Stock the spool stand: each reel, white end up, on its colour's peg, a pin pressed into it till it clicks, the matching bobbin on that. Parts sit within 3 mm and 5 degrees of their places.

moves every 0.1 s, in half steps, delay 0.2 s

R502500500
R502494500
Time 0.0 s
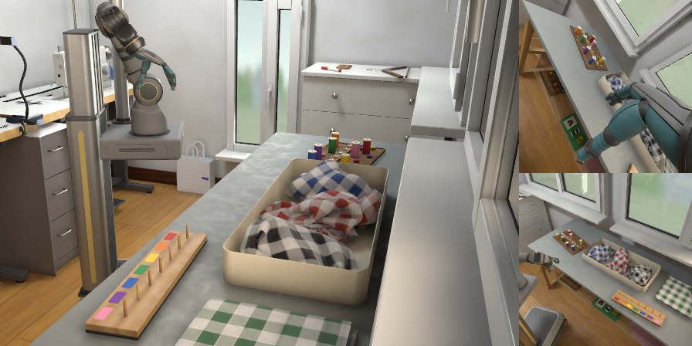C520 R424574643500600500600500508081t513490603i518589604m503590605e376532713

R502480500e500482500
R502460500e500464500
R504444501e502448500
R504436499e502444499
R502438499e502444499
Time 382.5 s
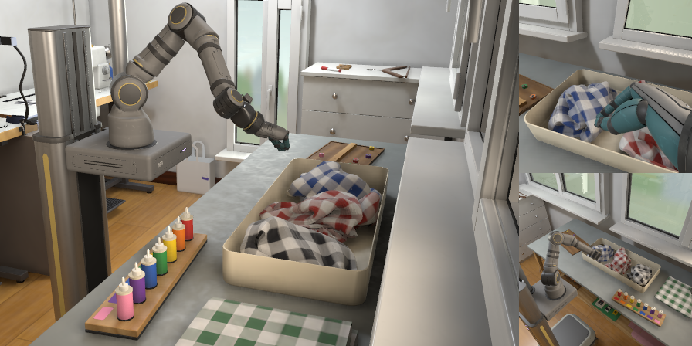C520 R518609608524579557592500461000t512535604i515544606m505537558e448527642

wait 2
R523498524488498505500t500502499i500498499
R545498552475496510500t500494500i499506501m500500502
R569498579461492515500t500485500i499515501m500500504
R578496592457492516500t500482500i498518500m500500504
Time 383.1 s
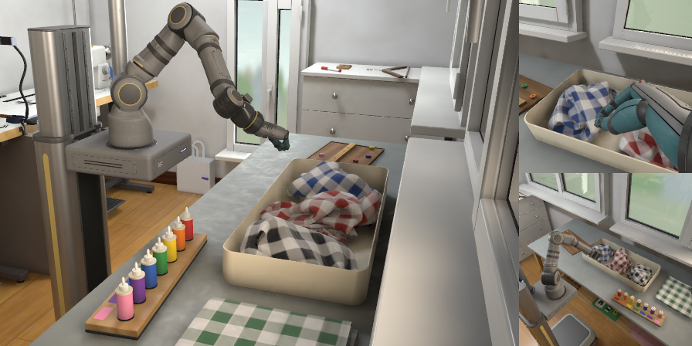C520 R519610609523580555592500462000t512535604i515544606m505537558e447527645

R583496595455490516500i499513499m500500503e495520579
R582496599453488515500i499507499e503536585
R584498599453486515500i499502500e513554590
R584498599451486515500t500499500e517570589
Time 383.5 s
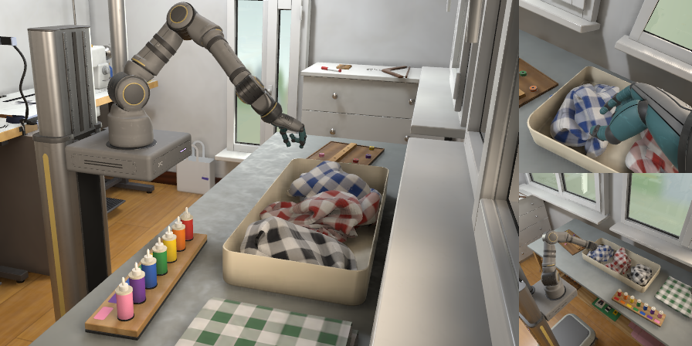C520 R531610623512593535594500467018t512518604i513561606m505537562e446529657

R584498599453484513500t500501500e522584584
R584500599454482511500t500501500i500499499e527596573
R582504599454480509500
R581514597455480507500i500499500
